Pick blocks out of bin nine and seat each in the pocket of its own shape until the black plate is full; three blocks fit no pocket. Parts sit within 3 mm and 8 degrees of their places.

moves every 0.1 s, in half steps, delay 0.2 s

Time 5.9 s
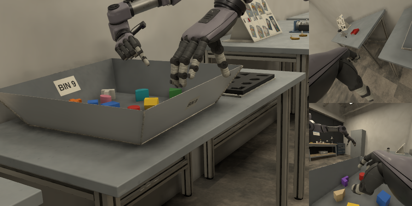C516 R488568625551570450474457413035t515512624i524580626m505543575r489540566l473537560e535505685 L522552475500600500591500542096t515512623i526395624m505394625r484394622l460398603e612506529

R500542500e499542498 Le504534485
R500542500e499540498 Le504534485
R500540500e499540498 Le503532483
R500540500e500540500 Le503532483
R500536500e501540502 Le503532483
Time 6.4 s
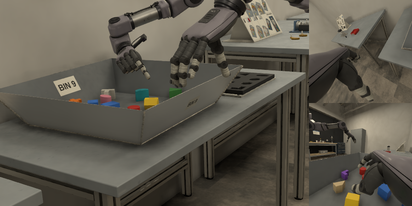C516 R488580625551570450474457413035t515512624i524580626m505543575r489540566l473537560e535516685 L522552475500600500591500542096t515512623i526395624m505394625r484394622l460398603e614516525

R501534502e502540503 Le500532483
R501530502e502532503 L500500500e499526486
R500524500e500526500 Le499520488
R499518498e499518498 Le500514490
R500514500e499514498 L500502500
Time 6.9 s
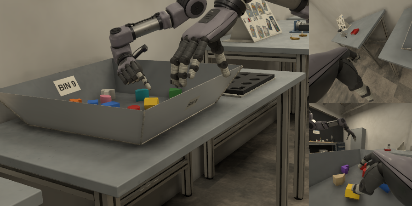C516 R488589625551570450474457413035t515512624i524580626m505543575r489540566l473537560e535527686 L522552475500600500591500542096t515512623i526395624m505394625r484394622l460398603e614525521

R500508500e499506498
Re497502500
hold
R500500500
hold
hold
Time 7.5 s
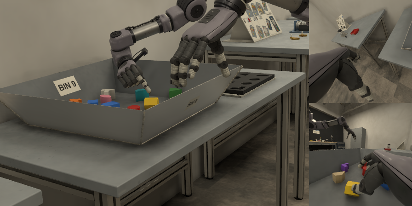C516 R488591625551570450474457413035t515512624i523580626m505543575r489540566l473537560e535529685 L522552475500600500591500542096t515512623i526395624m505394625r484394622l460398603e614526520

R500524500
R500550500
R499556498
R499548498
R500526500500500500500
hold
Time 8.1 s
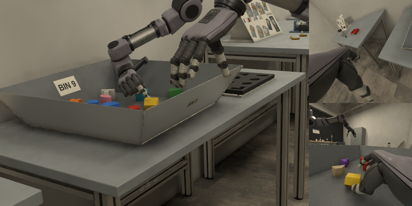C516 R488600625551570450474457414035t515512624i524580626m505543575r489540566l473537560e530529680 L522552475500600500591500542096t515512623i526395624m505394625r484394622l460398603e614526520

R501502502
hold
hold
R499502498t500502500i500498500
R499504498t500505500i500495500
hold
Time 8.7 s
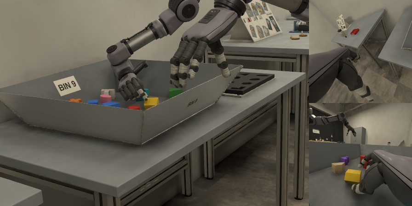C516 R488603625551570450474457414034t516512624i523580626m505543575r489540566l473537560e527528677 L522552475500600500591500542096t515512623i526395624m505394625r484394622l460398603e614526520

R502502499t499504500i500495500
Rt499503500i499495500
Rt500503500i500495500
Rt500504500i500495500
Rt500504500i500495500
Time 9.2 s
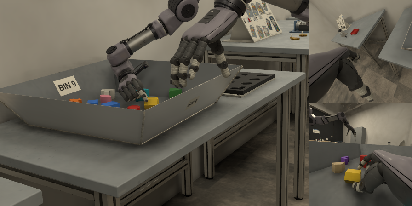C516 R488603625551570450474457414025t515518624i523573626m505543575r489540566l473537560e526528676 L522552475500600500591500542096t515512623i526395624m505394625r484394622l460398603e614526520

Rt500504500i500495500
Ri500497499r500500499l500500499
Rt501508499i500492498m500500498r500500498l500500498
Rt501514497i499487496m500500497r500500497l500500497
Rt501514497i499487496m500500497r500500497
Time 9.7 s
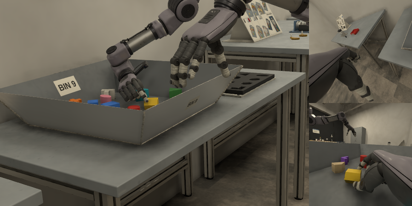C516 R488603625551570450474457414020t515521625i522569626m505543574r489540566l473537559e526528676 L522552475500600500591500542096t515512623i526395624m505394625r484394622l460398603e614526520

Rt502515497i499485496m500500497r500500497l500500497
R500496500m500500497r500500497
R498470501m500500497r500500497l500500498
R497442507502504503500m500500497r500500497l500500498
R494432526509514513500
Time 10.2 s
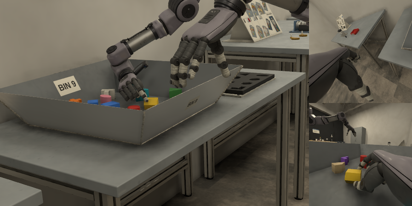C516 R488602625551570450473457414019t514522624i522568625m505543569r489540561l473537555e527528676 L522552475500600500591500542096t515512623i526395624m505394625r484394622l460398603e614526520

R490432544514524522500m500500497r500501497l500501498
R486430557518532529500
R482432564523538532500m500500497l500501498
R481432570529542533500m500501498r500501499l500501499
R481434570532544534500
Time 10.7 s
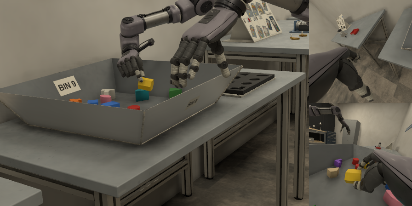C516 R484585635528583452464463414019t514522624i522568625m505543565r488541557l473538553e545525701 L522552475500600500591500542096t515512623i526395624m505394625r484394622l460398603e614526520

R482438564531540532500
R481444556530536528500t503515497m500501499r500502499l500501499
R482450550528534525500
R483458544525530521500
R485466538523526515500
